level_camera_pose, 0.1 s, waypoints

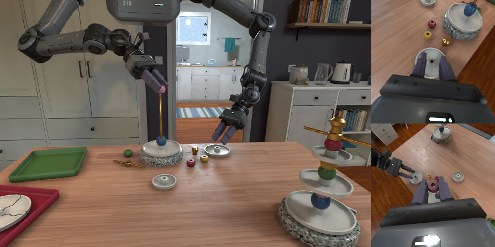R -80 105 725, 66 65 -39, -50 0 -86, 29. L 129 304 774, -59 65 -49, -64 0 77, 34. Base. Camera 1186, 0 30 95, 100 -1 0
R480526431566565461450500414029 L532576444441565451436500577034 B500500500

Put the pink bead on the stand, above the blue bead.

R480529431566564461450500414012 L532576444442564451436501577034
